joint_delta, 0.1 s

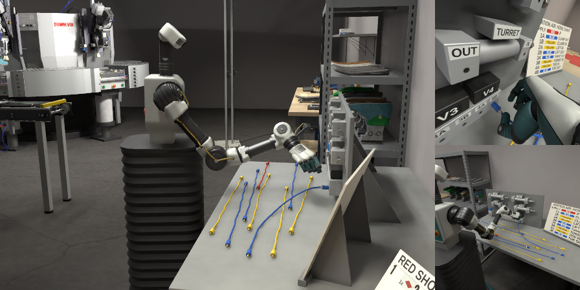R joints 34 1 79 -38 -76 80, 624 -348 117, 44 -6 -90, 24 -96 18, 12, tips 17 28 106, 17 67 108, 6 43 74, -10 40 66, -22 39 60. Torso joints 373. Base. Camera 203 -2121 651, 1 97 -22, 100 -2 -1

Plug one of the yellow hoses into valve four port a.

R496516576593476383501t500499500i500500500m500500500r500500500l500500499 B500500500
